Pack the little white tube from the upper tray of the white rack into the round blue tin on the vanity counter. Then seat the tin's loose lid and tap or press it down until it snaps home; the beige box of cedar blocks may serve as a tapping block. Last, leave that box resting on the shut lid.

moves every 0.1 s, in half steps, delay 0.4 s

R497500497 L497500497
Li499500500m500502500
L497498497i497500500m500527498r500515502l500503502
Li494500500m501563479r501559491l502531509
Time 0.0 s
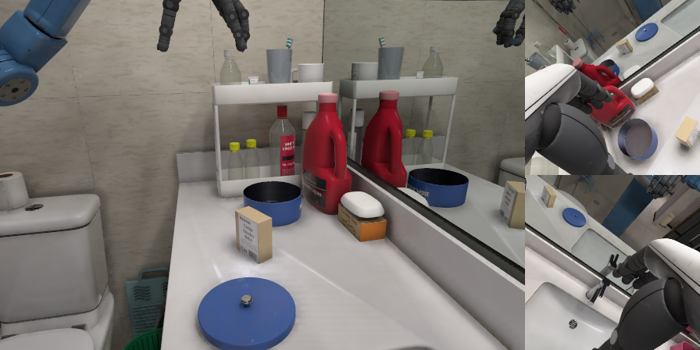C519 R515482307500600500598500519136t521485675i530648677m506649678r482650673l460647646e502427185 L469490443500600501402500480136t521515675i530352677m506351678r482350673l460353646e356502437

Li493500499m502577446r502584458l509576494
Lm503556439r503571424l510587454
Lm502523456r501533433l506555433
Lm501505483r501507470l502516452
Lm500502491r501500497l500498479
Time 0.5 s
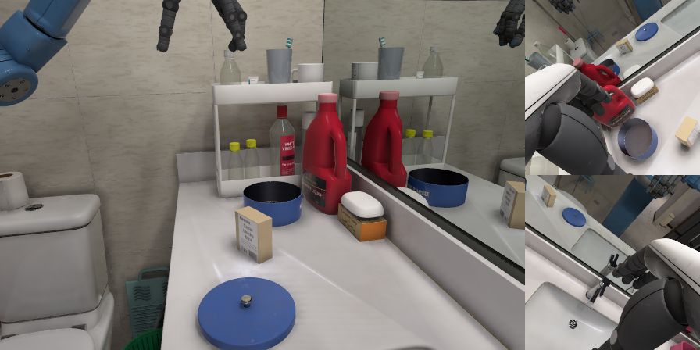C519 R514482307500600500598500519136t521485675i530648677m506649678r482650673l460647646e502427185 L469490443500600501402500480127t521516675i527352677m506382674r482373674l461362650e356502437

Li500499500m500500494r501499497l501498493
L505502509504498502500t500497501i500502500m500500495l501499495
L515508528512494503500t500493501i500505500
L526516554519488506500t500490501i500509500r500500498
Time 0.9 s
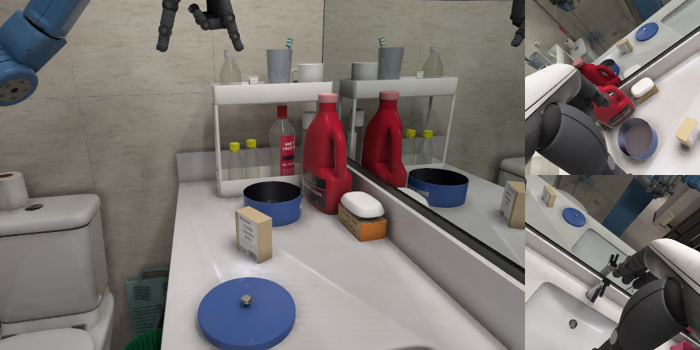C519 R514481307500600500598500519136t521485675i530648677m506649678r482650673l460647646e502427185 L469490443500600501402500480097t521516675i522357678m509438612r485444597l469446592e356502437

L537520573527484507500t499489501i499510500
L542520582531482508500t499490500i499510500
L543516580533482509500t500490500i500510500
L536510571531484508500t500489500i500510500
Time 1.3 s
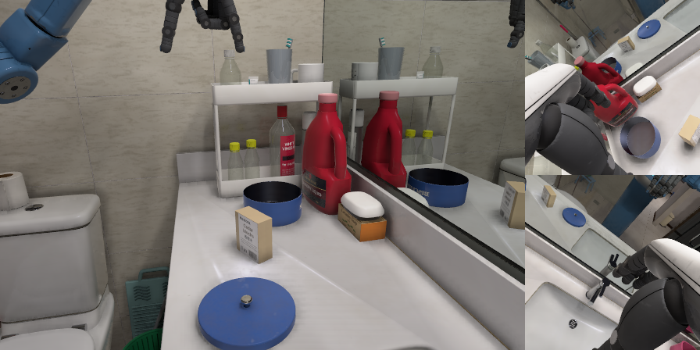C519 R514481307500600500598500519136t521485675i530648677m506649678r482650673l460647646e502427185 L471491446498600504402499479092t522513676i522360678m509438606r486443595l470445585e356500438

L526504558527486507500t500489500i500511500e525434517
L522498548524488504500t500489500i500511500e541482506
L521494543523490503500t500490500i500511500e562530495
L526492543526490506500t500490500i500511500e590568485
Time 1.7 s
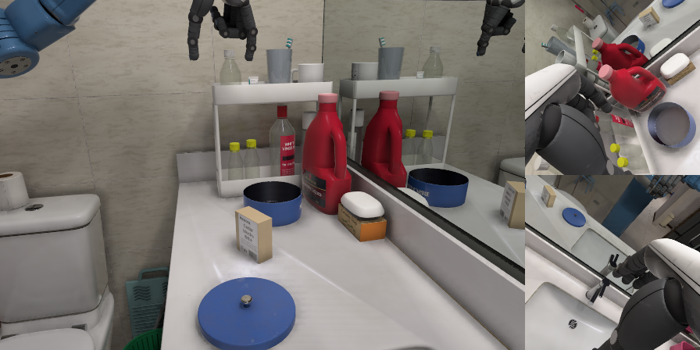C519 R514482307500600500598500519136t521485675i530648677m506649678r482650673l460647646e502427185 L479495463489597521406497467072t521499677i521373678m509438606r486443594l470445585e357485443

L530486547530486510500t500490500i500511500e605568480
L532484550533484514500t500490500i500511500e608552479
L531484556533482515500t500490500i500506500e600526483
L525498564534482518500t500490500i500504500e589518483
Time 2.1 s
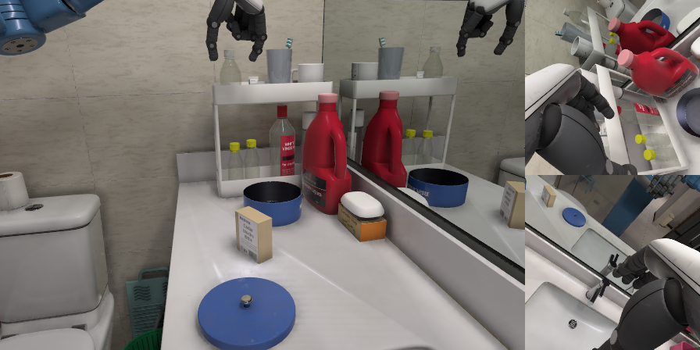C519 R514481307500600500598500519136t521485675i530648677m506649678r482650673l460647646e502427185 L484495475481592535409497458052t521485677i521387678m509438606r486443594l470445585e363477445

L519512570534482518500t500495499i500508499m500500499r500500499l500500499
L512526565528484516500t500501500i499501500m500500501r500500499l501500500
L507528552520488510500t500499500i499500500m500500501r500501500l501500500
L500520530513494505500t501493499i501506499m500500499r500500499l500500499
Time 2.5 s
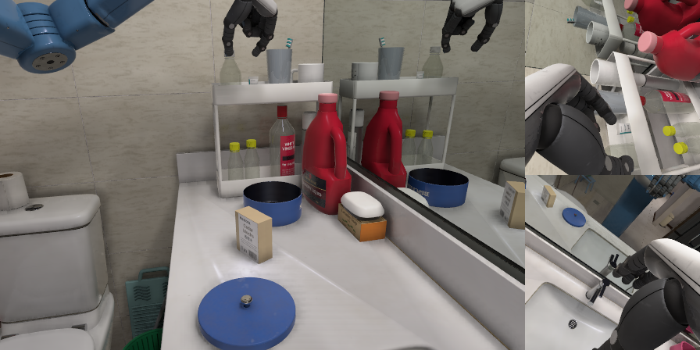C519 R515482307500600500598500519136t521485675i530648677m506649678r482650673l460647646e502427185 L490492487469582548415498447033t521473677i522399678m509438605r486443594l470445585e380486443

L498508510t500499500i500500499m500500499r500499500l499500500
Lt500499500i500499500m500499500r500499500l500500501
Lm500500501r500500501
Lm500500501l501500500
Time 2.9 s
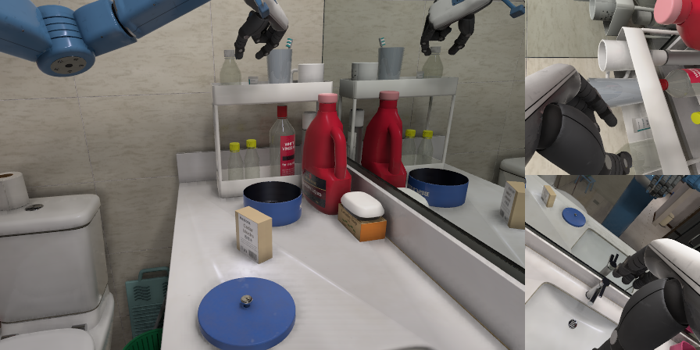C519 R515482307500600500598500519136t521485675i530648677m506649678r482650673l460647646e502427185 L492496501454569556422499437028t521469677i521401678m509438606r486443594l470445584e391488440

hold
hold
L497500497
hold
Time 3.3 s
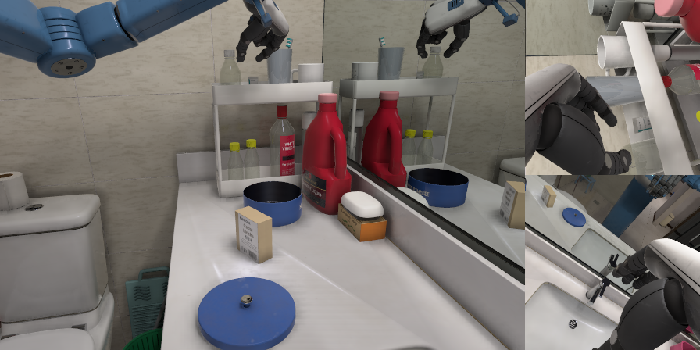C519 R514481307500600500598500519136t521485675i530648677m506649678r482650673l460647646e502427185 L492497503453567558423500437025t521466676i522401678m509438605r486443594l470445585e391488440

hold
L495496496
hold
hold
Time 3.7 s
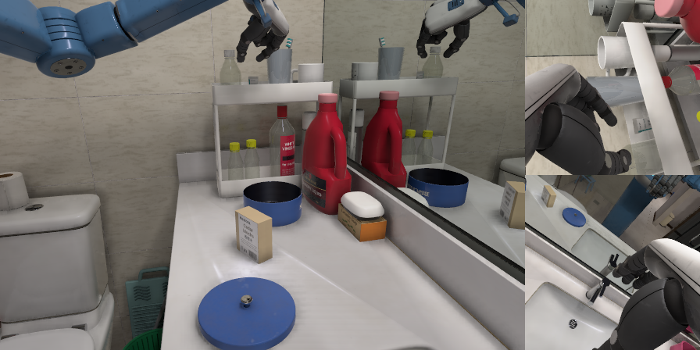C519 R514482307500600500598501519136t521485675i530648677m506649678r482650673l460647646e502427185 L493497503453567558422500437025t521466676i522401678m509438606r486443594l470445585e391488440

L501514509
L504528523
L503542536
L504544538
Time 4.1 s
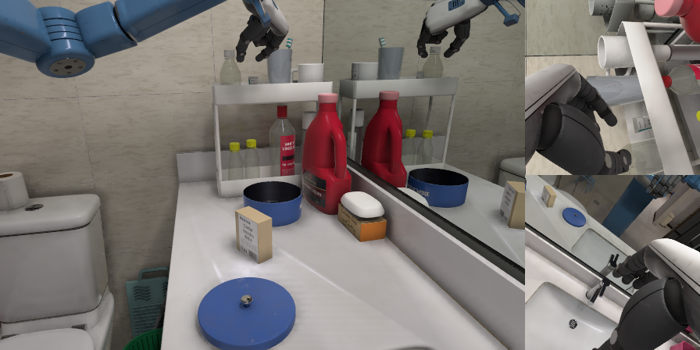C519 R514481307500600500598500519136t521485675i530648677m506649678r482650673l460647646e502427185 L492497503453567558422500437025t521466676i522401678m509438606r486443594l470445585e390488440

L502540531
L498530521
L495522513
L492522510t500498500i500502500
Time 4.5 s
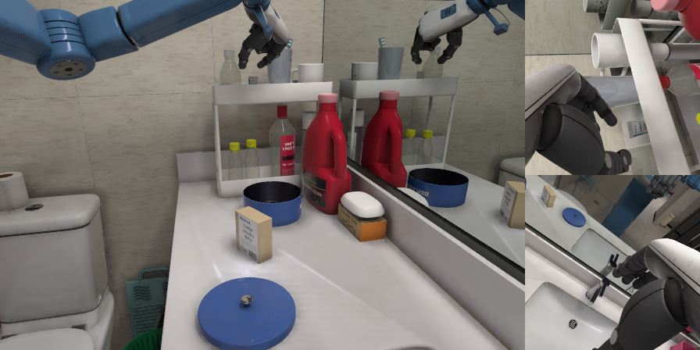C519 R514482307500600500598500519136t521485675i530648677m506649678r482650673l460647646e502427185 L493503508453567557423500436025t521466676i522401678m509438606r486443594l470445585e391489439

L493522508t500495500i500505500
L493522508t500492500i500508500
L496514505t500490500i500510500
Lt500489500i501511500
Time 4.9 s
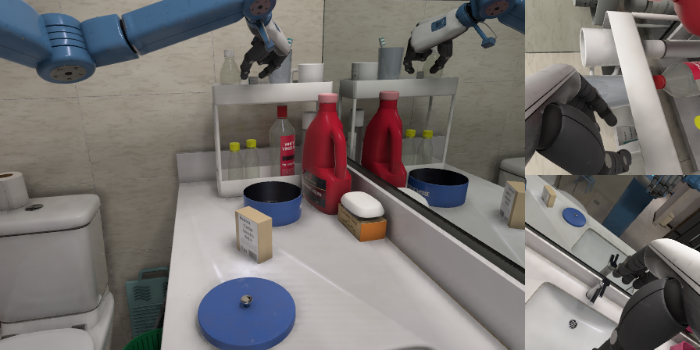C519 R514482307500600500598500519136t521485675i530648677m506649678r482650673l460647646e502427185 L494509513453567557423500437025t521466676i522401678m509438606r486443594l470445585e391491439

Lt500490500i501512500
Lt500497500i500506500
Lt500497500i500505500
Lt500496500i501506500
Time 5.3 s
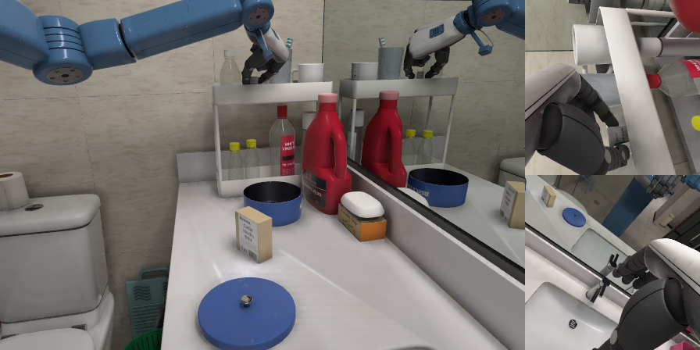C519 R514481307500600500598500519136t521485675i530648677m506649678r482650673l460647646e502427185 L493513515453567558422500437011t522457677i522410678m509438606r486443594l470445585e390492439

Li501506500
Lt499500500i501503500
Lt500495498i500505498m500500499r500500499l500500499
Lt501490496i501509496m500500495r500500496l500500497
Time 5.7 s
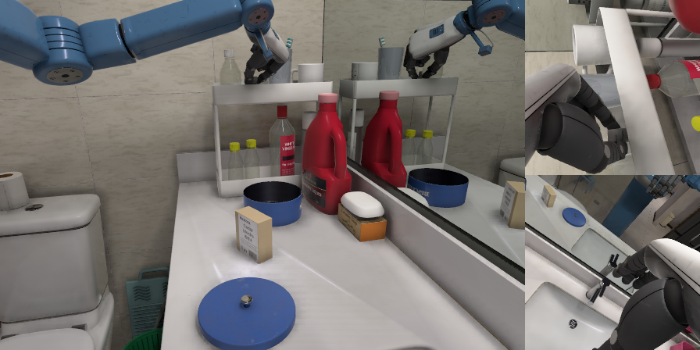C519 R514482307500600500598500519136t521485675i530648677m506649678r482650673l460647646e502427185 L493513514453567558422500437000t522450677i523419679m509438606r486443594l470445585e389492439

Lt502486495i502512495l501499496
Lt502487496m500500495r500500496l501499496
L495498496m500500495r500500496l501499496
Lr500500496
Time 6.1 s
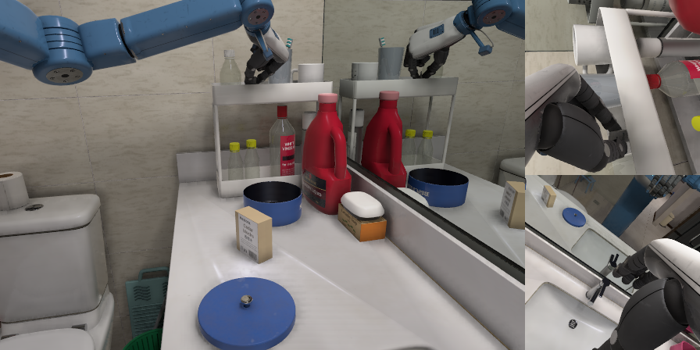C519 R514482307500600500598500519136t521485675i530648677m506649678r482650673l460647646e502427185 L493513515453567558422500437000t521449677i523422679m509438605r486443593l470445584e389492439

Lm500500496r500499496l501499497
Lm500500496r500499496l500499497
hold
Lm500500496r499499496l500499497
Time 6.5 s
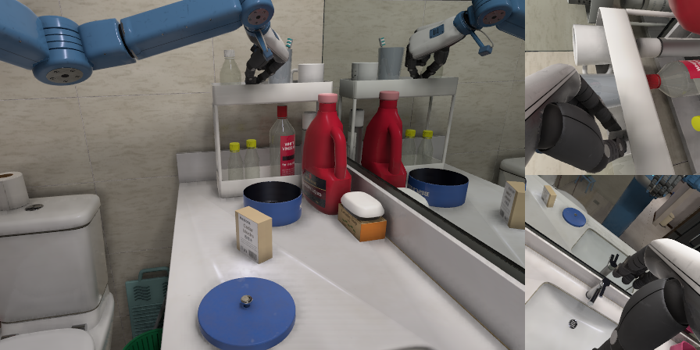C519 R514482307500600500598500519136t521485675i530648677m506649678r482650673l460647646e502427185 L493513514453567558422500437000t521448676i523423678m509438598r486443588l470443579e389492439

Lm500500496l500499497
L495496496
Lm500499497r500498498l500499498
hold
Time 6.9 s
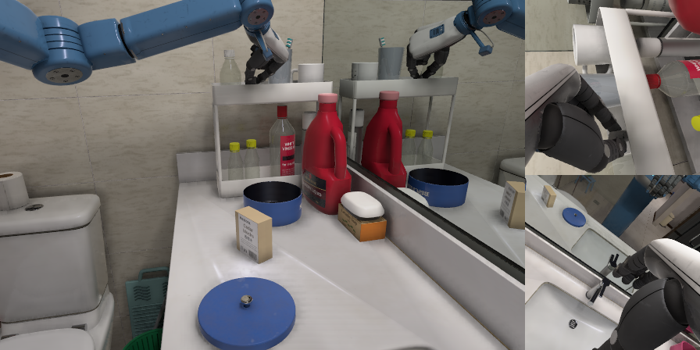C519 R514482307500600500598500519136t521485675i530648677m506649678r482650673l460647646e502427185 L493513514453567558422500437000t521448676i523423678m509438594r486442584l470442575e389492439

hold
L497474497t503487496m500499500r499498499
L496450494
L497428492
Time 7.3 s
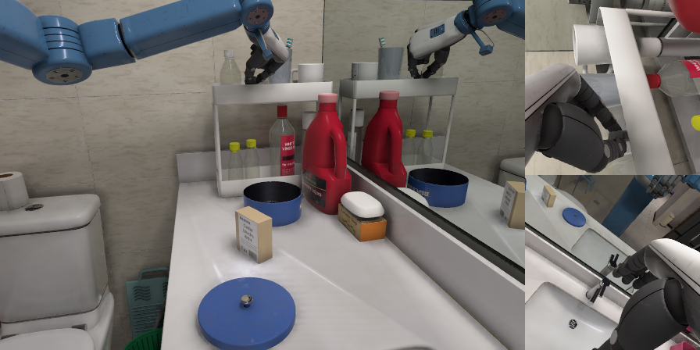C519 R514482307500600500598500519136t521485675i530648677m506649678r482650673l460647646e502427185 L493513514453567558422500437000t521448676i524423678m509437589r486440580l469441572e389492439

L496422488
L500428474496500498500e538484496
L505442457493500495500
L512466427489502491500
L518484404484504487500
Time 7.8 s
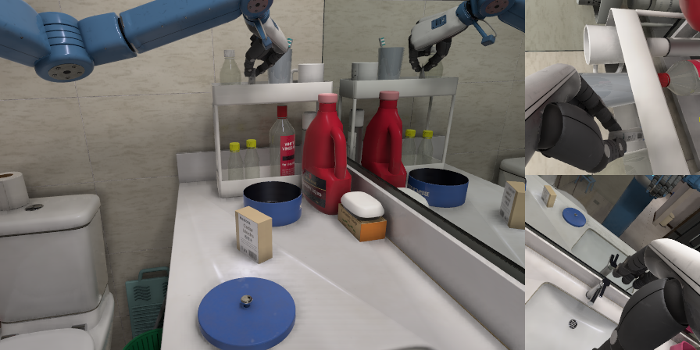C519 R514482307500600500598501519136t521485675i530648677m506649678r482650673l460647646e502427185 L493505514453567558422500437000t521448676i524423678m509436589r485439579l469441572e390490440

L521496390480504485500
L519502389477504486500
L519518395476504486500
L518538404474504485500
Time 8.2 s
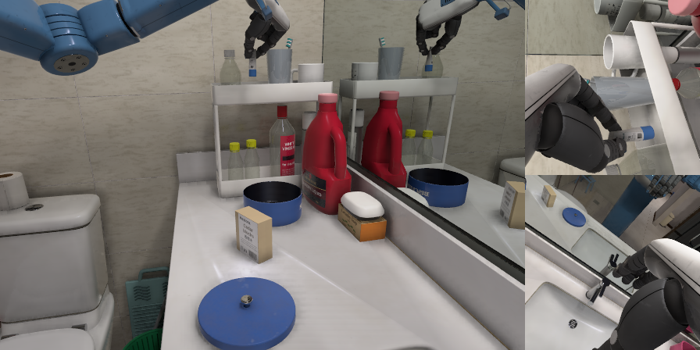C519 R514481307500600500598500519136t521485675i530648677m506649678r482650673l460647646e502427185 L494494506456571556422500438000t521448676i524423678m509436589r485439579l469441572e392487440

L512568423472504484500
L508588443473504482500e483550484
L502606468474504485500t504487497
L497610486477502486500
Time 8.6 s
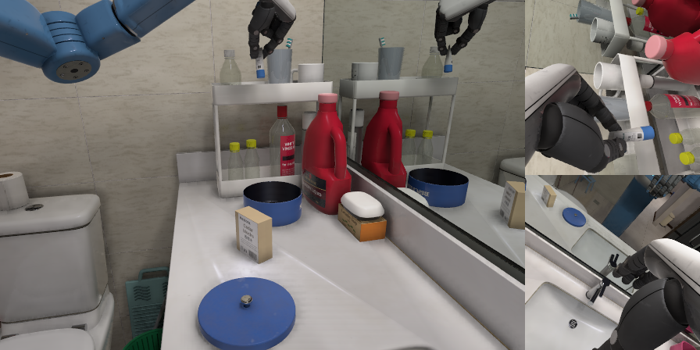C519 R514481307499600500598501519136t521485675i530648677m506649678r482650673l460647646e502427185 L499495484467582547419501441000t521448676i524423678m509436589r485439579l469441572e393491438

L495614496479502487500
L494614498479502487500
L494614500480502485500
L493614501482502486500
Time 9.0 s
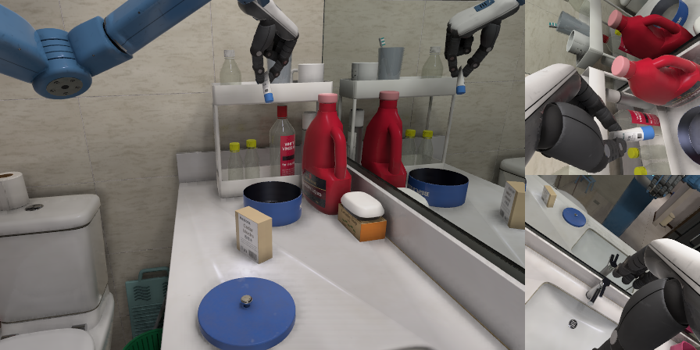C519 R514481307500600500598501519136t521485675i530648677m506649678r482650673l460647646e502427185 L502511471478592533417500444000t521448676i524423678m509436589r485439579l469441572e388500436

L493614501482502486500
L493612501482502486500
L493610501482502486500
L493606501484502487500
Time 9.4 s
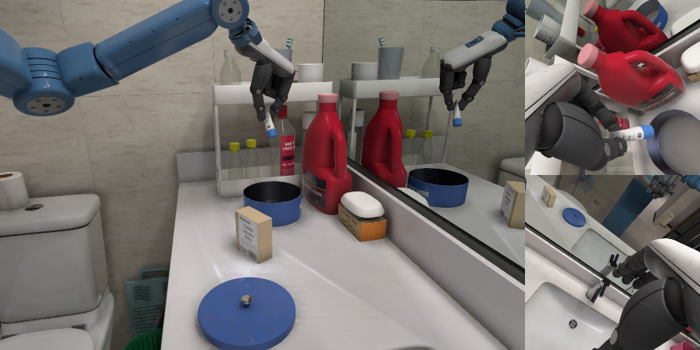C519 R514482307500600500598500519136t521485675i530648677m506649678r482650673l460647646e502427185 L503535471486597520416499446000t522448677i524423678m509436589r485439579l469441572e378509434

L496586500487502488500
L496562500491500490500
L496530498
hold
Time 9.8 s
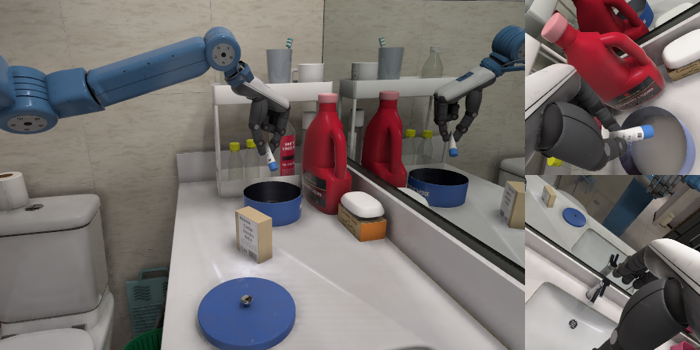C519 R514481307500600500598500519136t521485675i530648677m506649678r482650673l460647646e502427185 L503557471494600507415499447000t522448677i524423678m509436589r485439579l469441572e371518429

hold
hold
hold
L503522499t504487496i501510497
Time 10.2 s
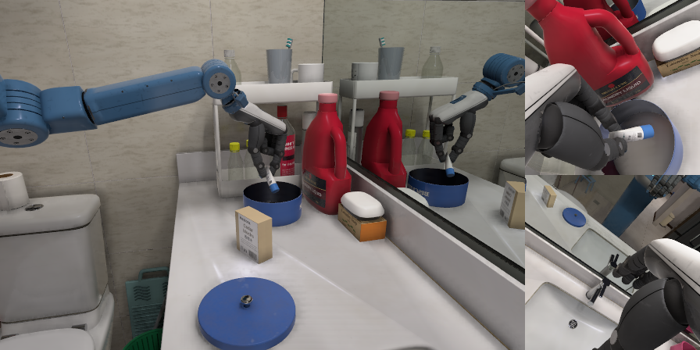C519 R514482307500600500598500519136t521485675i530648677m506649678r482650673l460647646e502427185 L503571471500600500414500448000t522448677i524423678m509436589r485439579l469441572e368523426

L506546500
L512570498
L513576499
L512568498
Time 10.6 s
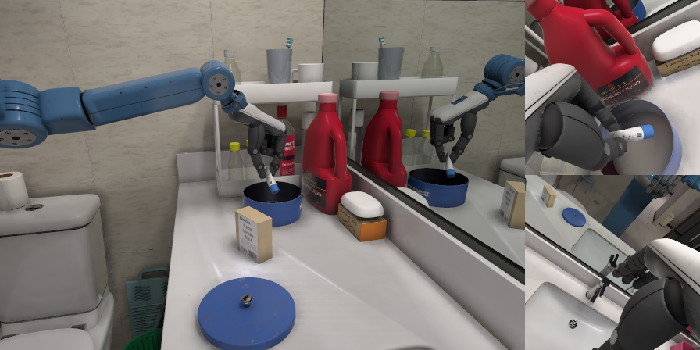C519 R514481307500600500598500519136t521485675i530648677m506649678r482650673l460647646e502427185 L503571471500600500415500448000t522448677i524423678m509436589r485439579l469441572e368524425

L504552500
L497536503
L491534505
L491532507
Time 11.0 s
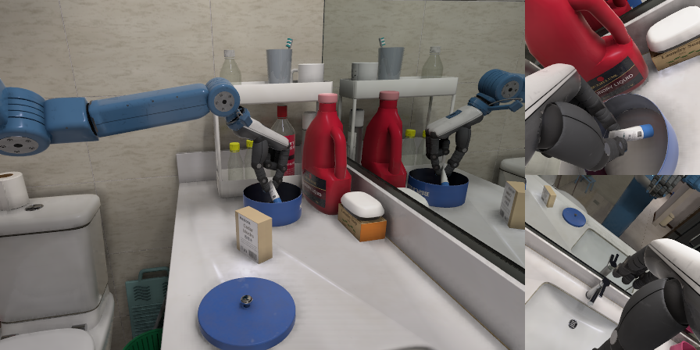C519 R514482307500600500598500519136t521485675i530648677m506649678r482650673l460647646e502427185 L505583472500600499414499448000t522447677i523422678m509436589r485439579l469441572e371528422

L491532507
L494520504
hold
Lt500490497i502512496
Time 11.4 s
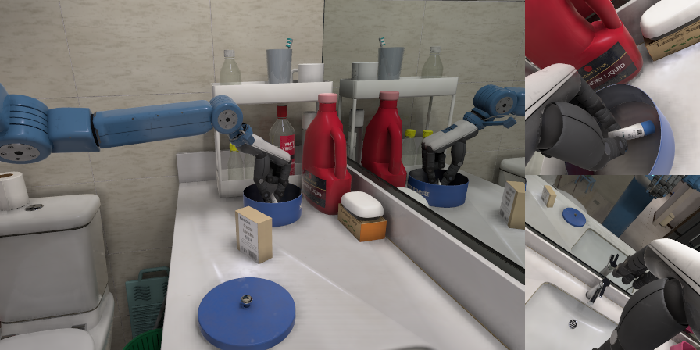C519 R514481307500600500598500519136t521485675i530648677m506649678r482650673l460647646e502427185 L506592473500600500414500448000t524447676i523422678m509436589r485439579l469441572e372530420

hold
hold
L497496497t500495498i501506498
Lt500499500i500499500
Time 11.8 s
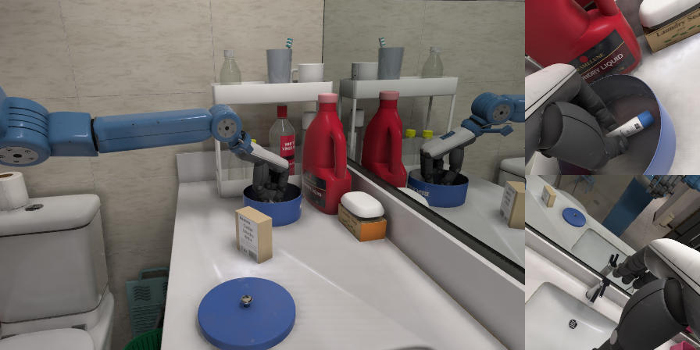C519 R514482307500600500598500519136t521485675i530648677m506649678r482650673l460647646e502427185 L505597474500600500414500448000t525446676i523422678m509436589r485439579l469441572e373531419

L496496498t500501500
L496496498i500499500
L496494498t500501500
L497490497t500501500i500499500
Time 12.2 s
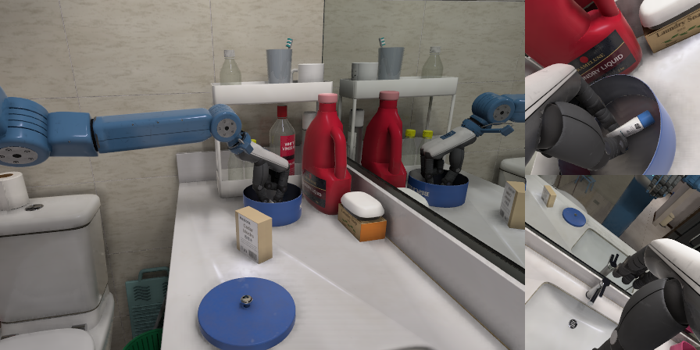C519 R514481307500600500598500519136t521485675i530648677m506649678r482650673l460647646e502427185 L505597474500600500415500448000t525446676i523422678m509436589r485439579l469441572e372532419

L496476494t500505500i499495500m500500501r500500501l500500501
L493456491t498510500i498489499m500499505r500500504l500501502
L490432487t498512500i499488499m500502509r500501506l501503508
L486416486t498512500i499488500m500505508r500503510l501502505
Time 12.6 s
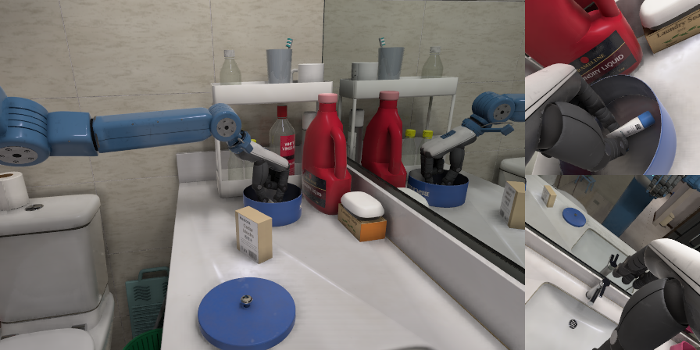C519 R514482307500600500598501519136t521485675i530648677m506649678r482650673l460647646e502427185 L505596474500600500415500448000t525448676i523420679m509436589r485439579l469441572e372531419

L485408485t498511500i499489500m500502508l501502507
L485412485t499508500m499500507r500501503l501501506
L489428489t499504500i500495500r500500503
L491450490
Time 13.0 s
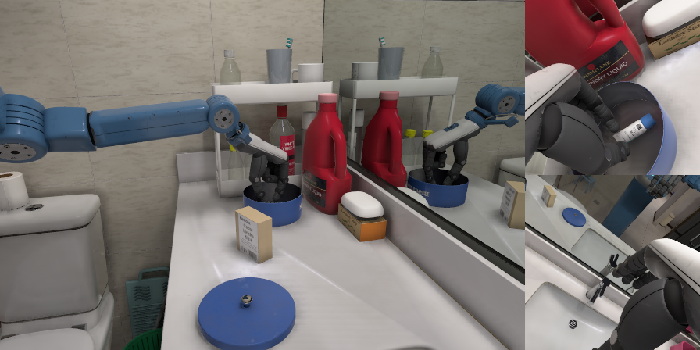C519 R514482307499600500598501519136t521485675i530648677m506649678r482650673l460647646e502427185 L504589473501600501415501448012t523457677i522412678m509436594r485439583l469442575e370529421

L494474493m500500502l501500501
L497488497m500500501r500501502
hold
hold
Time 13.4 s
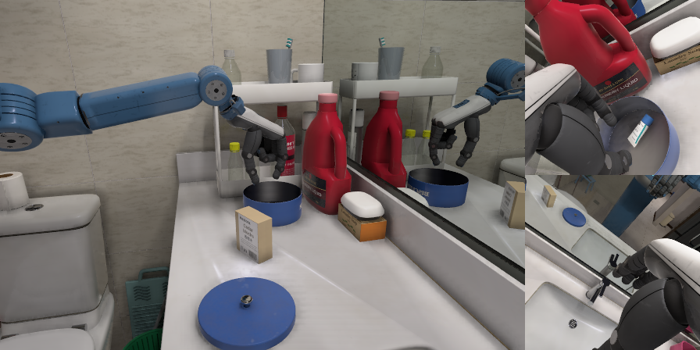C519 R514481306500600500598501519136t521485675i530648677m506649678r482650673l460647646e502427185 L502572470501600501415501448027t522467676i521400678m509438604r486442590l469444583e366524425

hold
Lt500501501i499498501
Lt500511502i499486502
Lt500528503i499470502
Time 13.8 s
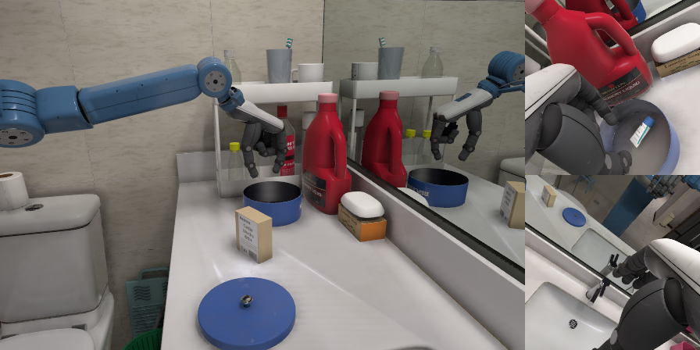C519 R515482307500600500598501519136t521485675i530648677m506649678r482650673l460647646e502427185 L501569470500600500415500448027t521468676i522399678m509438605r486443593l470444584e366523426

Lt500536500i500464499
Lt501535497i501468496
Lt500522496
hold
Lt500504499i500498499
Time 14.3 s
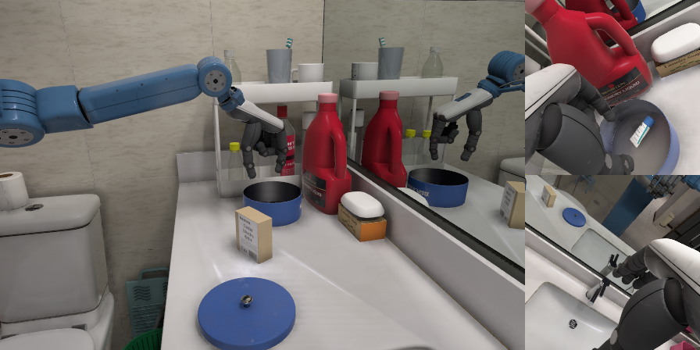C519 R514481307500600500598500519136t521485675i530648677m506649678r482650673l460647646e502427185 L501569470500600500415500448047t521479679i521384681m509438605r486443594l470444584e366523426

hold
L495500485500502500500t500496501i500503501
L494500461t500491502i500503501
L491498432t500489501i500506500
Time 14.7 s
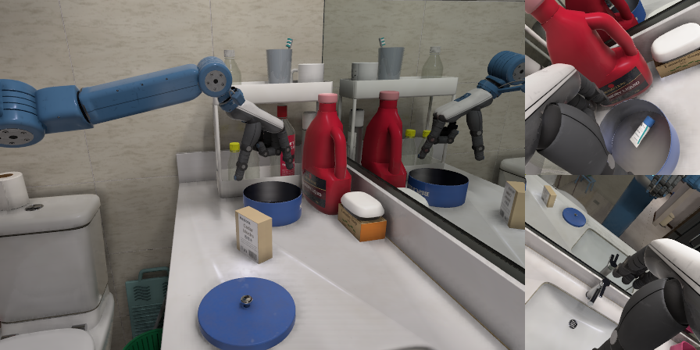C519 R514482307500600500598500519136t521485675i530648677m506649678r482650673l460647646e502427185 L501569470500600500415500448098t521515676i522353677m509438605r486443594l470444584e366523426

L489498405500502500500t500488500i500509500
L487500389t500492500i500510499
L488502383499504502500i500509500
L488500381t500498498i500510500
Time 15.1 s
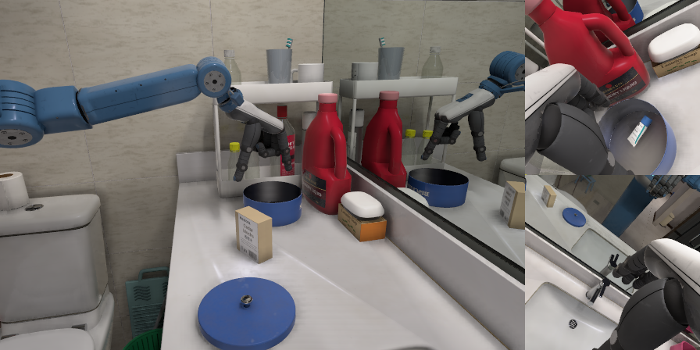C519 R514482307500600500598501519136t521485675i530648677m506649678r482650673l460647646e502427185 L501569467500600500414500449093t521512676i522357678m509438605r486443594l470444584e365524425

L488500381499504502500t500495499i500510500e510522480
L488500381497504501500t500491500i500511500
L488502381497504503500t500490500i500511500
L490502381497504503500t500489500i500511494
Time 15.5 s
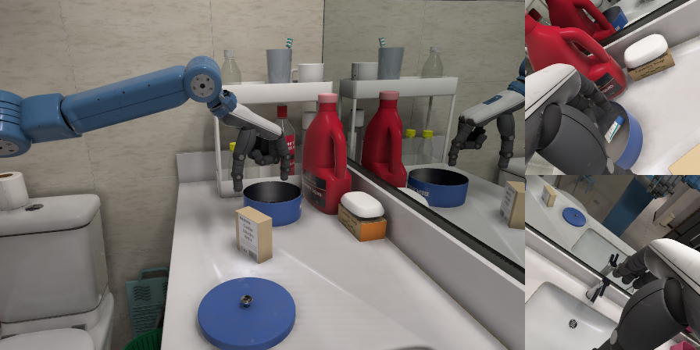C519 R514481306499600500598501519136t521485675i530648677m506649678r482650673l460647646e502427185 L499569447501600501414501450074t522500677i522370678m509438605r486443594l470444584e360528422

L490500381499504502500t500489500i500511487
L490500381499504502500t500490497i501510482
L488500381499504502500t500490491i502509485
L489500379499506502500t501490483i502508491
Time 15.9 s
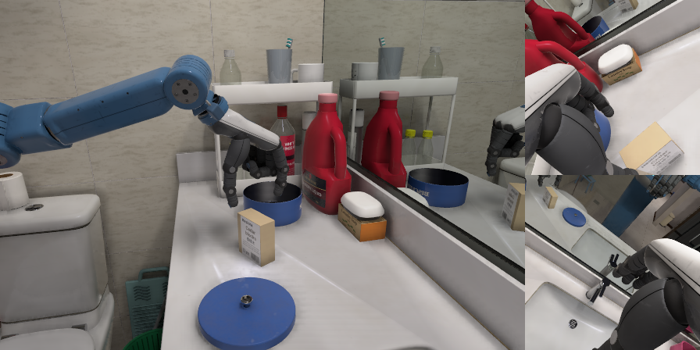C519 R514482307499600500598501519136t521485675i530648677m506649678r482650673l460647646e502427185 L497569423501600500413501451059t522492677i522383678m509438605r486443594l470444584e359533417

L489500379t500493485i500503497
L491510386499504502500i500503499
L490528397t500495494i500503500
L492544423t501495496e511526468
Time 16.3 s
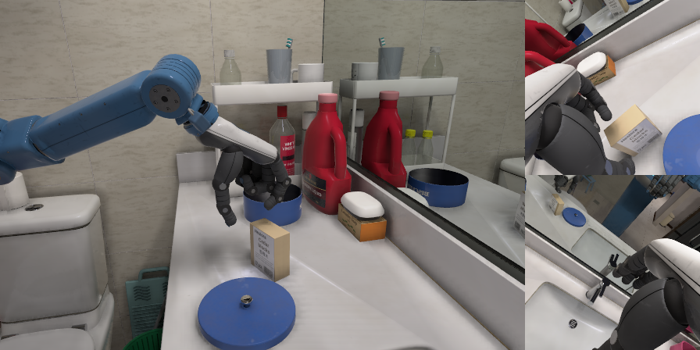C519 R514482307500600500598501519136t521485675i530648677m506649678r482650673l460647646e502427185 L494569400501600501412501453038t522478673i523398660m509438605r486443594l470444584e361540411

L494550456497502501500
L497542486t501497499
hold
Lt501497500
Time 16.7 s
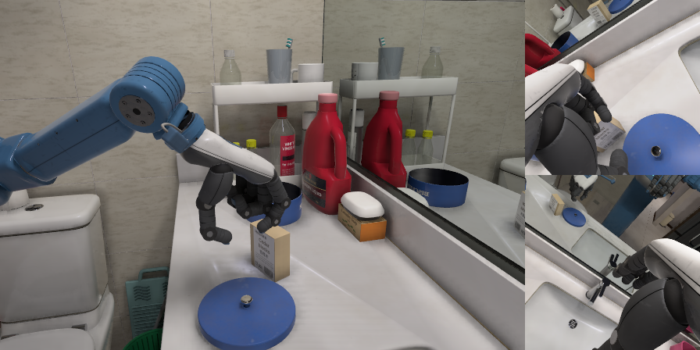C519 R514481307500600500598501519136t521485675i530648677m506649678r482650673l460647646e502427186 L492572378501600501411501455027t522470658i524403656m509438605r486443594l470444584e365548402

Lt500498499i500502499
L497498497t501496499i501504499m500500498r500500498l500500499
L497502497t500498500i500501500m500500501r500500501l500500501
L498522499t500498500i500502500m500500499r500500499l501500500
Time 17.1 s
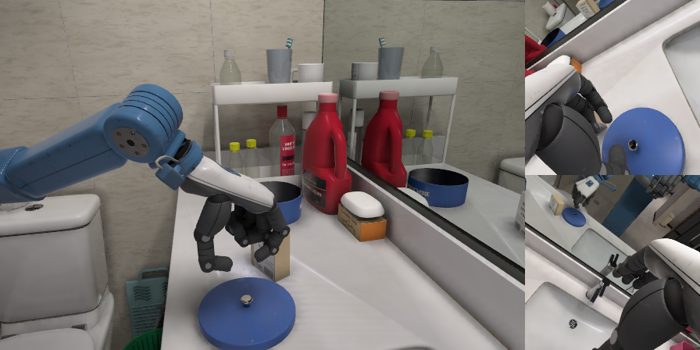C519 R514482307500600500598500519136t521485675i530648677m506649678r482650673l460647646e502427186 L492580372500600500410500456022t523465655i524405657m509438605r486443594l470444584e363550399

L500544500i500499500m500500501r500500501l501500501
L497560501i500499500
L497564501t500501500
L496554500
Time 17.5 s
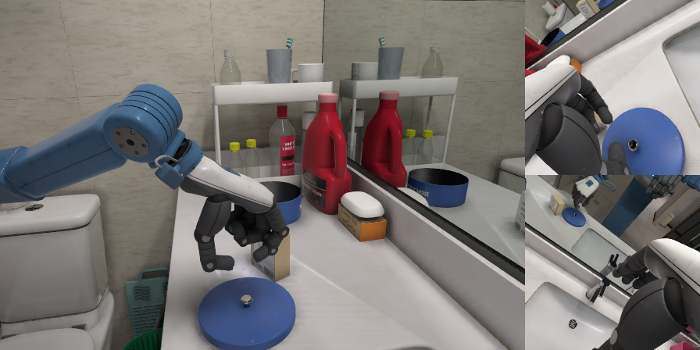C519 R514482307500600500598500519136t521485675i530648677m506649678r482650673l460647646e502427186 L492580372500600500410500456017t524461654i525407656m509438604r486443593l469444584e363550399

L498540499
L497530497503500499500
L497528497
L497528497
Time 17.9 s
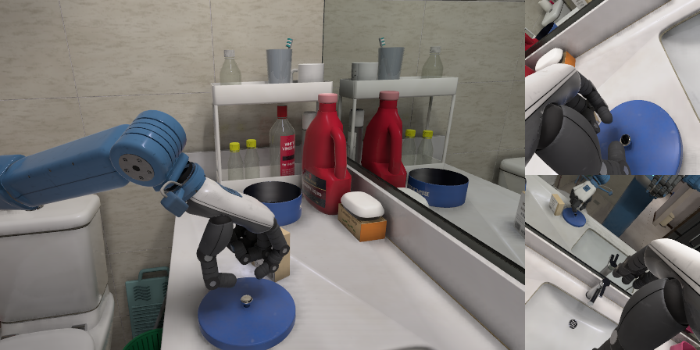C519 R514482307500600500598500519136t521485675i530648677m506649678r482650673l460647646e502427186 L492590373499600500410499456017t524461654i524406656m509439605r486443594l470444585e360551397

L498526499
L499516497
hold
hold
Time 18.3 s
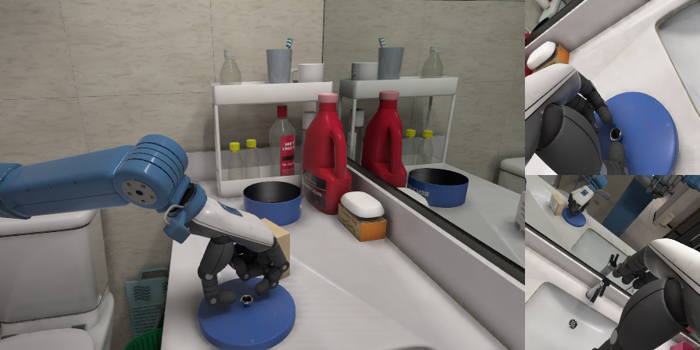C519 R514482307500600500598500519136t521485675i530648677m506649678r482650673l460647646e502427186 L492598373500600500410500456018t524462654i524406656m509439605r486443594l470444585e358552395

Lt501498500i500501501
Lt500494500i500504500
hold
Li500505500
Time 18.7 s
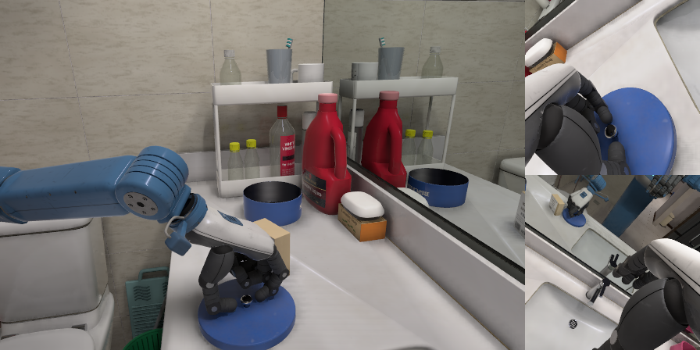C519 R514482307500600500598500519136t521485675i530648677m506649678r482650673l460647646e502427186 L492601374500600500410500456018t524462654i524406656m509439605r486443594l470444585e357553394

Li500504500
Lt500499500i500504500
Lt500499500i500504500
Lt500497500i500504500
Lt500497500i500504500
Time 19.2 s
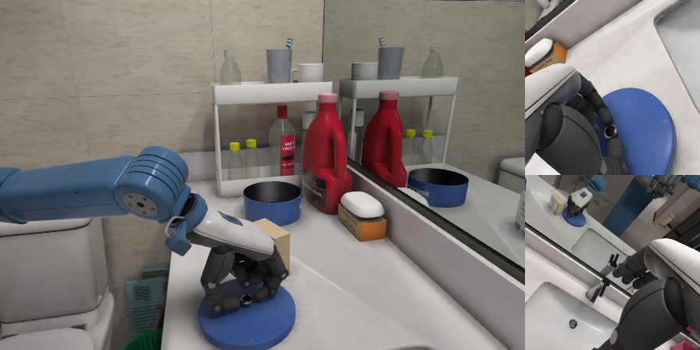C519 R514482307500600500598501519136t521485675i530648677m506649678r482650673l460647646e502427186 L492601374500600500410500456011t524456654i525409656m509439605r486443594l470444585e357553394

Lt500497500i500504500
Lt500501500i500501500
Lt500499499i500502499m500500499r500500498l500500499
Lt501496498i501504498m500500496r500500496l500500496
